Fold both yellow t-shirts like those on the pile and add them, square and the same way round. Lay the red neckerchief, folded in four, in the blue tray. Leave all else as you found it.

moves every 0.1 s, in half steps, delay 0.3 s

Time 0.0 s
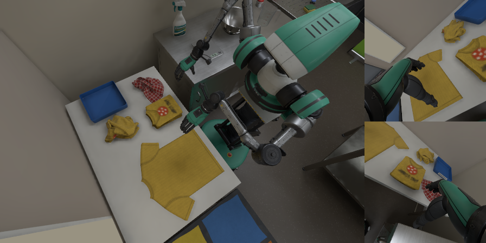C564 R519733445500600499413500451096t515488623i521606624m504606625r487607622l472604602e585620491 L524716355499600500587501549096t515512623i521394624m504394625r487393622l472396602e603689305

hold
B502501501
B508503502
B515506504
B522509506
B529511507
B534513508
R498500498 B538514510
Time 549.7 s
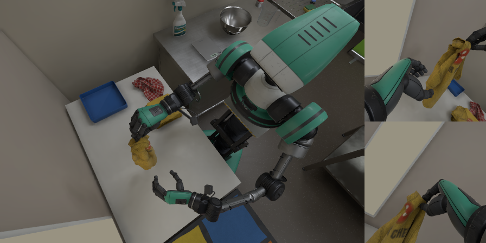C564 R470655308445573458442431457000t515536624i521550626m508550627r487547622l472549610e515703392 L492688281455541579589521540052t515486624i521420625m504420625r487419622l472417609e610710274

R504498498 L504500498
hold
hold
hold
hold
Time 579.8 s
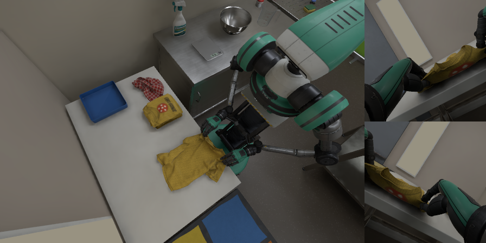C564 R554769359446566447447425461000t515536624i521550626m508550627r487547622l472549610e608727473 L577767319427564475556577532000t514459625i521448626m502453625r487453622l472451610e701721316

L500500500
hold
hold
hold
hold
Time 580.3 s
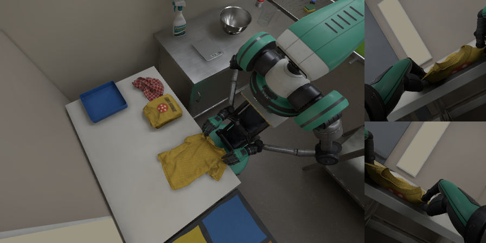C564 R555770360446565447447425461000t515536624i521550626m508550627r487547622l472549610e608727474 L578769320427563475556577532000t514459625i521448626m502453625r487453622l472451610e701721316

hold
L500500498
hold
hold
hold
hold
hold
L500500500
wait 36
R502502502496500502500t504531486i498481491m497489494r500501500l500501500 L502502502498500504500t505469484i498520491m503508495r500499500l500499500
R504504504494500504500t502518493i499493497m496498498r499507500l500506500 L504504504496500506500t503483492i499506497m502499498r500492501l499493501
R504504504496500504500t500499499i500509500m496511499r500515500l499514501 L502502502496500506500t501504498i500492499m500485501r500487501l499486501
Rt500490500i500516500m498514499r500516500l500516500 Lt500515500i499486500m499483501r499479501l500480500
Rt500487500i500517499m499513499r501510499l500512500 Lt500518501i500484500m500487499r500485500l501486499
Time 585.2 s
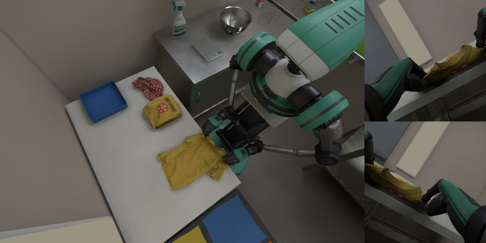C564 R555771360445563446448423463000t515536624i521551626m507550627r487549622l472551610e606727474 L579769320425561474554578531000t515459624i522447626m505451626r487450622l472449610e701721316

Rt500490501i500511500m499510500r500507500l501506499 Li500490500m500492499r500493499
Rt500497500i500503500m499505500l500505499 Lt500504500i500498499r501499499
Rr500503500
Rt500501500l500502500
hold
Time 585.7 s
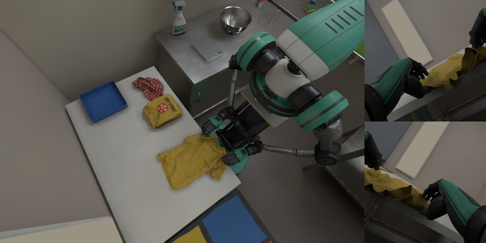C564 R556771360444563445449422463028t515525624i521569625m504568625r487567622l473568609e606727474 L579769320425560474553579530028t515475624i521431626m504432625r487432622l472430609e700721316

hold
hold
hold
hold
hold
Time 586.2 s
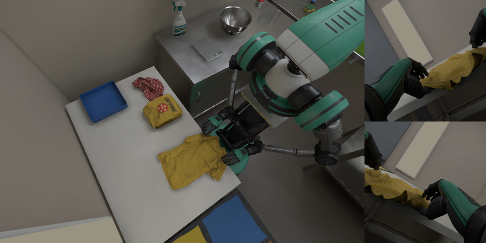C564 R556771360444563445449422463027t515526624i521568625m504568625r488568621l473570609e606727474 L579769320425560474553579530028t515475624i521432625m504432625r488432622l472430609e700721316

hold
R500498510502498498500t500499500i500501500m500501500r500501500l500501500 L510498500502500498500t500501500i500498500m500499500r500498500l500498500
R503496518t500496500i500504500m500504500r500504500l500504500 L520498497502500494500t500504500i500496500m500496500r500496500l500496500
R505494528504500494500 L528496493504500492500
R503490534506500492500 L532490491506500492500
R501486536506500494500 L534486487504500494500
R499480534 L532482485502500496500
R497474532 L527474483
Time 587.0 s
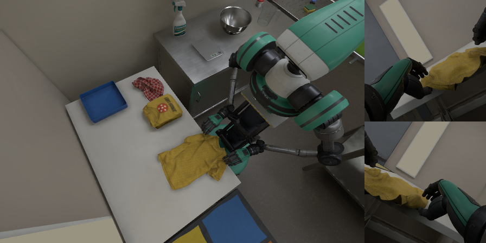C564 R556770365447566446447425461034t515522624i521571625m504572625r488572621l473574609e607724479 L583769319427564475556576532035t515478624i521428625m504428625r488428622l472426609e705717313

R495468528 L524468485
R495466518500500500500 L516466485
R494466508502500498500 L508468488500498498500
R490466500504500496500 L498466486502498496500
R484464495504500496500 L490464486504500494500
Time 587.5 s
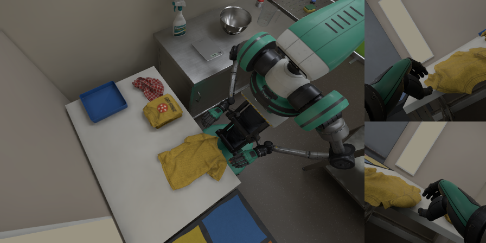C564 R556764373448568448445427459035t515522624i521572625m504572625r488572621l473574609e606717487 L591762315429566476558574533036t515478624i521428625m504428625r488428622l472426609e710708307

R478462491504500496500e516502495 L481464485502500494500
R474464489504500496500 L477464481502500494500
R472464487502500496500 L475464481504500496500
R469466483502500496500 L473466481504500496500
R469470483504500494500 L471470481502500494500
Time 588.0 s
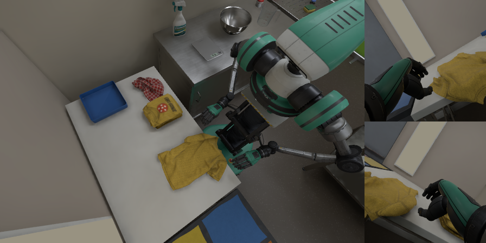C564 R552756373450571450443430457035t515522624i521572625m504572625r488572621l473574609e608716488 L590754312432569477561571534036t515479624i521428625m504428625r488428622l472426609e710704304

R469472483506500494500 L471474481502500494500
R469476485508502492500 L471478479506500490500
R469480485510502488500 L473480479510500486500
R469482483511500484500 L471480479509500482500
R469482481513500484500 L471480479509500482500
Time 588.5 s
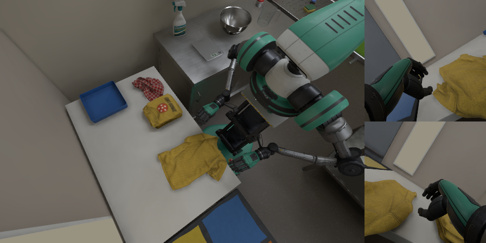C564 R543747369455575453439435454035t515522624i521572625m504572625r488572621l473574609e599719485 L582746306436574479565567537036t515479624i521428625m504428625r488428622l472426609e706703298

R469482481513500484500 L469482479509500482500
R469482481511500484500 L469484479509500482500
R467482481511500484500 L469482479509500482500
R465484479511500484500 L467484479509500484500
R465484477511500484500 L465484477509500484500
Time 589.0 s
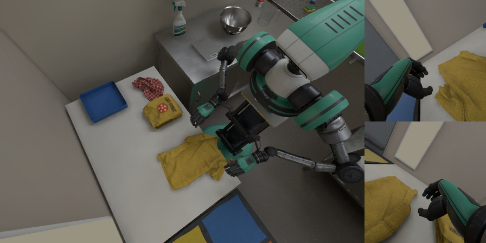C564 R536743364466586461431449449035t515522624i521572625m504572625r488572621l473574609e582721479 L575741301448585487574552542036t515479624i521428625m504428625r488428622l472426609e697701289

R463486477511500484500e445500456 L465486477509500482500
R463488477511500484500 L463488477509500482500
R463488475512500486500 L461490477509500484500
R461488473512500486500 L461490477511500484500
R461490475511500484500 L461490475509500484500
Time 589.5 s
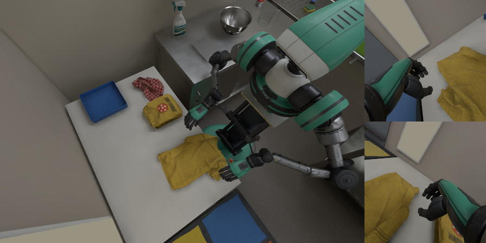C564 R527739358479593471425466444035t515522624i521572625m504572625r488572621l473574609e568722468 L566738295463593494582536546036t515479624i521428625m504428625r488428622l472426609e686702284

R465494475512500486500 L463492477507500484500
R469496479510500488500 L467496481508500486500
R475496485506500492500 L476498487506500490500
R484496489504500494500 L484498491504500494500
hold
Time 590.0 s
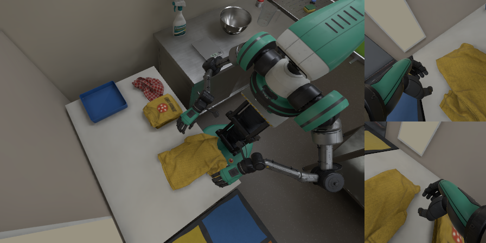C564 R518737351493598481421483441035t515522624i521572625m504572625r488572621l473574609e558721454 L557736290477597503586519548036t515479624i521428625m504428625r488428622l472426609e671705282

R500498498
hold
hold
R504504500500494500500t500498500i500502500m500502500r500503500l500503500 L504504504500504498500t500501500i500499500m500499500r500499500l500499500
R510508500502488500500t500496500i500504500m500504500r500504500l500505500 L508510508498512498500
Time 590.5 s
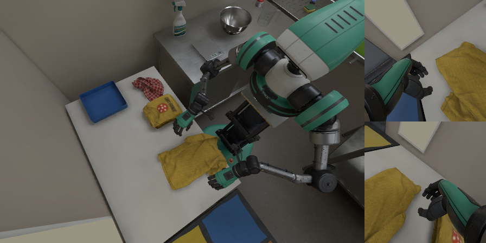C564 R516737349497599484421488440035t515522624i521572625m504572625r488572621l473574609e556721450 L554736288481598506587514548036t515479624i521428625m504428625r488428622l472426609e668706282

R516514501504482502500l500504500 L514516512498520498500
R522518501504476502500r500502500 L519520515496524496500
R524520501504472500500 L523520517496526496500
R526518501506472500500 L521520519498528496500
R524518501506472502500 L521522517498528496500
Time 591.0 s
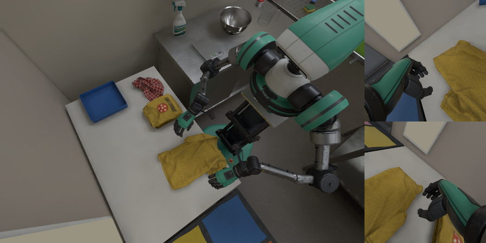C564 R518739349498599485426488434042t515519624i521575625m504575625r488576621l473578609e556720452 L555738290483598506590513541037t515479624i521427625m504427625r488427622l472425609e670705282

R524518499504472502500 L521524517496528496500
R524520501504472500500 L523522517496528496500
R524520501506472500500 L521520517496528496500
R524520501504472500500 L521522517498528496500
R524518501504472500500 L521522517498528496500
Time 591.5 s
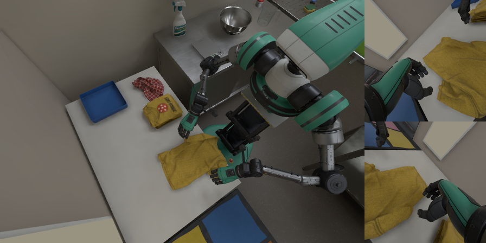C564 R525744349500599489447490415043t515518624i521576625m504576625r487577621l473579609e555718457 L562744295488599505598511514037t515479624i521427625m504427625r488427622l472425609e676700280

R526520501504472500500 L523522517496528496500
R526518501506472500500 L521522519496528496500
R524518501506472500500 L521522519498528494500
R524520499504472502500 L521522517498528494500
R524520499504472502500 L521522517496526496500
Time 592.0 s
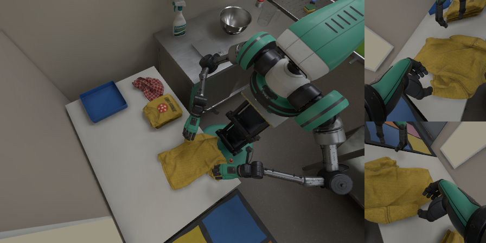C564 R531749350502600493469494405043t515518624i521576625m504576625r487577621l473579609e554716458 L567750299493600504599508491037t515479624i521427625m504427625r488427622l472425609e678698279

R524518501506472500500 L521522517496526496500
R522516501504474500500 L521518517498526496500
R520514499504478500500 L517516515498522496500
R514510500502484500500 L512514512498516498500
R510508500502490500500 L508508508498510498500
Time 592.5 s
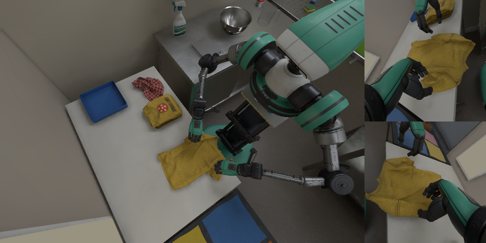C564 R538754350502600498494498400043t515518624i521576625m504576625r487577621l473579609e553715458 L572756304498600502594503466037t515479624i521427625m504427625r488427622l472425609e678698279

R506506502502494500500 L504504502500506498500
L502500502
L500500500500500500500
hold
hold
